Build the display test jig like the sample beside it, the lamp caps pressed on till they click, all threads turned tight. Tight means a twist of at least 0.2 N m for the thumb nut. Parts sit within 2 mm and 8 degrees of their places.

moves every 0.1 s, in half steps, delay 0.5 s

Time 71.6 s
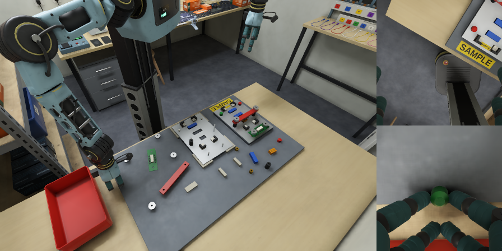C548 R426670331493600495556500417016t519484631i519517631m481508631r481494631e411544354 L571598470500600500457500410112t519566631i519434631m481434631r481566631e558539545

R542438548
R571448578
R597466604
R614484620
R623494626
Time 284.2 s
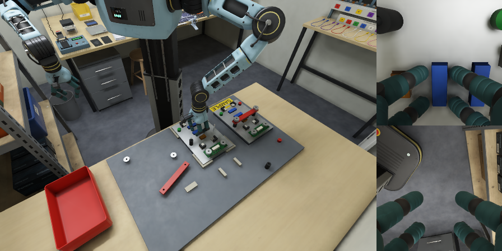C548 R368629416497600509407500464031t519477631i519524631m481524631r481477631e324555469 L509666394500600499444501583020t518518631i519481631m481482631r481518631e562557407

L652440488504464497500r500501500e542444635
L666466486504460497500
L669484483504458497500
L671494483503458495500
L673496483503458495500e502488540
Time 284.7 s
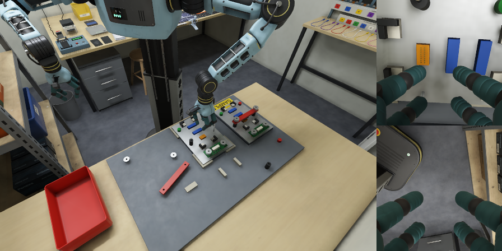C548 R368629416497600509407500464031t519477631i519524631m481524631r481477631e324555469 L518652393501600500438501579026t518521631i519479631m481479631r481521631e568550417

L673498483503460495500e501502522
L673498483503460495500e501510504
L671500483503460495500e500514486
L668518484504460497500e499522458
L658546485504460497500
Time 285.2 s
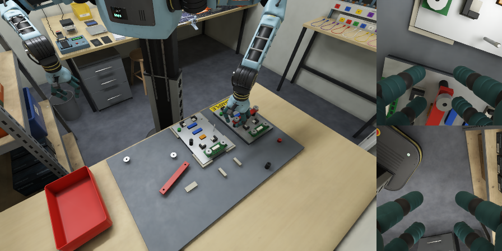C548 R369629416497600509407500464031t519477631i519524631m481524631r481477631e324555469 L552647390502600503419500558026t518521631i519479631m481479631r481521631e573540440

L633566485504468497500
L597572485501478496500
L559560487499488494500
L529536493
L510516500
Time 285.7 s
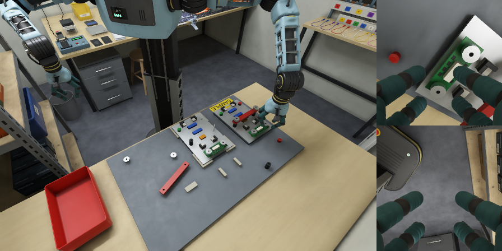C548 R369629416497600508407500464031t519477631i519524631m481524631r481477631e324555469 L588649387501600507405498532027t518521631i519479631m481479631r481521631e573542440

hold
hold
hold
hold
hold
